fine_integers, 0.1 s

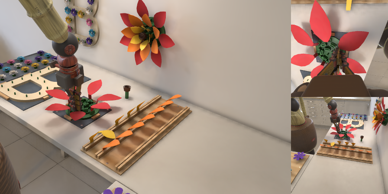R 484 103 47, 13 14 -98, -94 -30 -17, 0. Base. Camera 53 -737 647, 59 62 -51, 74 -66 6
48406,10295,4674,-23851,17321,-346,0,0,0,0

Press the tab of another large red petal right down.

48521,10210,5722,-23972,17097,-250,7,18,8,1
